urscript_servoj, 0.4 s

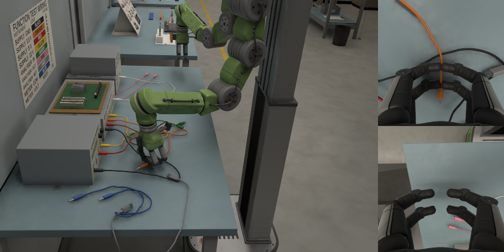R joints 64 -19 61 64 130 135 -25, 254 -545 86, 0 0 -100, -2 100 0, 21, tips 19 -18 130, 18 18 131, -18 18 131, -18 -18 130. L joints 27 -5 20 87 126 142 44, 383 342 6, -11 -8 -99, -58 81 0, 0, tips 19 6 131, 18 -6 132, -18 -7 129, -18 8 128. Torso joints 810. Base. Camera 354 1445 781, -7 -87 -49, -100 5 5
servoj([1.1084, -0.3346, 1.0726, 1.1157, 2.2617, 2.3541, -0.4344]) # right
rq_move(213) # right
set_thumb([0.019, -0.018, 0.130]) # right
set_index([0.018, 0.018, 0.131]) # right
set_middle([-0.018, 0.018, 0.131]) # right
set_ring([-0.018, -0.018, 0.130]) # right
servoj([0.4665, -0.0947, 0.3551, 1.5233, 2.2015, 2.4782, 0.7655]) # left
rq_move(255) # left
set_thumb([0.019, 0.006, 0.131]) # left
set_index([0.018, -0.006, 0.132]) # left
set_middle([-0.018, -0.007, 0.129]) # left
set_ring([-0.018, 0.008, 0.128]) # left
set_torso([0.810])
set_base([0.000, 0.000, 0.0000])

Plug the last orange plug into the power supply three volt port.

servoj([1.1073, -0.3347, 1.0723, 1.1160, 2.2615, 2.3539, -0.4334]) # right
rq_move(212) # right
set_index([0.018, 0.019, 0.131]) # right
set_middle([-0.018, 0.019, 0.131]) # right
set_ring([-0.018, -0.019, 0.131]) # right
servoj([0.4494, -0.1884, 0.3644, 1.6945, 2.2427, 2.3886, 0.8422]) # left
rq_move(254) # left
set_thumb([0.019, -0.015, 0.112]) # left
set_index([0.018, 0.026, 0.101]) # left
set_middle([-0.018, 0.021, 0.106]) # left
set_ring([-0.018, -0.018, 0.107]) # left
set_base([0.000, 0.000, -0.0001])
